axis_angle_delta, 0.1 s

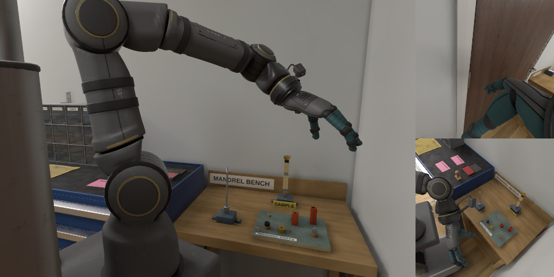R 316 -262 1132, 42 -35 -84, -64 -77 1, 81, tips 13 -10 103, 20 89 104, 6 90 105. Base. Camera -221 -335 1217, 81 56 -17, 56 -83 0

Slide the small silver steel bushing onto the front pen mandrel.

position: 6.9 5.1 -7.3; rotation: 0.26 0.20 0.94 13.8; thumb: 0.0 0.0 0.0; index: 0.0 0.0 0.0; middle: 0.0 0.0 0.0
